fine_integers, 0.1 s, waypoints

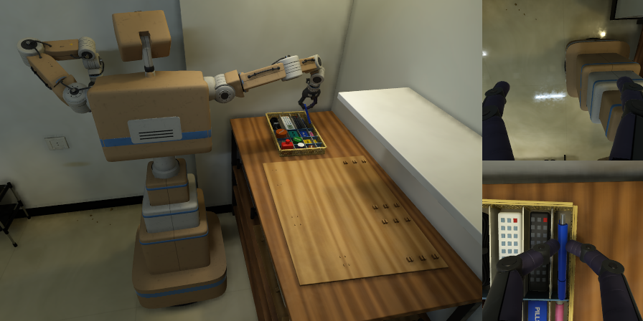R 266 -765 104, 38 -2 -92, -7 -100 0, 6, tips 0 -11 146, 0 11 146. L 306 270 165, 0 0 -100, 0 -100 0, 126, tips 0 75 146, 0 -74 147. Base. Camera -1161 -133 882, 78 -15 -60, -18 -98 1
26599,-76477,10359,30688,-1022,6067,564,0,-1132,14565,0,1092,14639,30626,27009,16485,31408,43,-40,12610,0,7456,14602,0,-7401,14657,0,0,0

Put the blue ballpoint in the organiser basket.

26611,-76508,10328,30650,-935,6042,0,0,-413,14274,0,107,14208,30606,26996,16492,31399,43,-28,12610,0,7456,14602,0,-7401,14657,34,6,16
